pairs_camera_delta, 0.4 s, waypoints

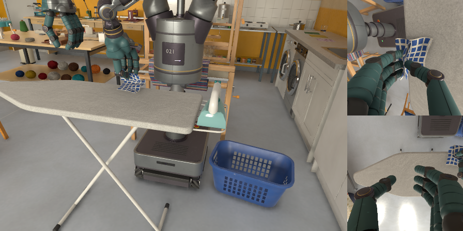R -561 -374 1207, -2 89 46, 97 13 -20, 60, tips 0 -45 232, 37 42 235, 0 43 235, -37 43 235. L -245 -222 1252, 10 66 75, -30 74 -61, 0, tips 0 12 229, 37 -13 235, 0 -16 232, -37 -13 235. Camera 1340, 3 -89 -46

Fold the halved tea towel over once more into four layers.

R: position x=+0 y=+0 z=+0 rotation rx=+0.1 ry=+0.1 rz=-0.1 grip=+1 thumb thumb_x=+0 thumb_y=+0 thumb_z=+0 index index_x=+0 index_y=+0 index_z=+0 middle middle_x=+0 middle_y=+0 middle_z=+0 ring ring_x=+0 ring_y=+0 ring_z=+0 | L: position x=-9 y=+33 z=-8 rotation rx=+4.8 ry=+1.7 rz=-0.8 thumb thumb_x=+0 thumb_y=-10 thumb_z=-5 index index_x=+0 index_y=+0 index_z=+0 middle middle_x=+0 middle_y=+14 middle_z=-6 ring ring_x=+0 ring_y=+0 ring_z=+0
